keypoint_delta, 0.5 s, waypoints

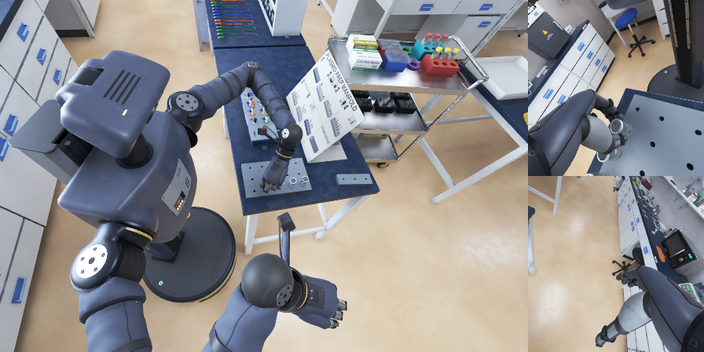R 144 553 38, 0 100 0, 98 0 -18, 96, tips 15 -12 123, 21 106 124, 4 106 125, -13 107 122, -28 104 102. L 90 796 433, 0 100 0, 44 0 90, 20, tips 15 -27 125, 24 -61 126, 6 -62 125, -10 -40 66, -22 -39 60. Base. Camera 1663, 8 86 51, 100 -9 0

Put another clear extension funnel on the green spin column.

R500500500 L500491500492500485507500516t501490497i499505499m500503498r500500495l502500495 B500500500
